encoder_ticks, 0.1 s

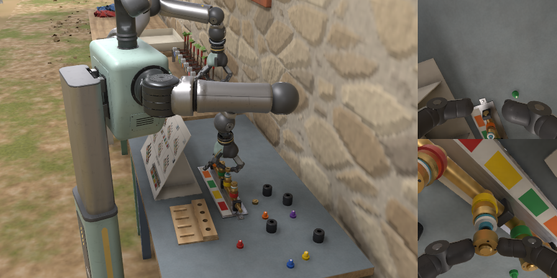R joints 89 28 -115 126 -60 -25 55, 391 -65 112, 16 16 -97, -61 79 3, 18, tips 0 -20 129, 23 88 141, 0 16 130, -23 78 145. L joints 123 47 -126 94 -77 21 -82, 557 340 309, 1 -1 -100, 81 -58 1, 24, tips 0 22 129, 23 -102 129, 0 -20 130, -23 -102 129. Torso joints 859. Base. Camera -346 -1374 1006, 40 80 -45, 89 -45 0
3066,2369,739,3484,1362,1760,2668,18,0,-20,129,23,88,141,0,16,130,-23,78,145,3450,2578,618,3121,1168,2288,1110,24,0,22,129,23,-102,129,0,-20,130,-23,-102,129,859,0,0,2048

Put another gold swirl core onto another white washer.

3065,2366,737,3485,1360,1753,2673,4,0,-15,126,23,89,140,0,9,127,-23,78,145,3450,2578,618,3121,1168,2288,1110,24,0,22,128,23,-102,129,0,-20,130,-23,-102,129,859,0,0,2048
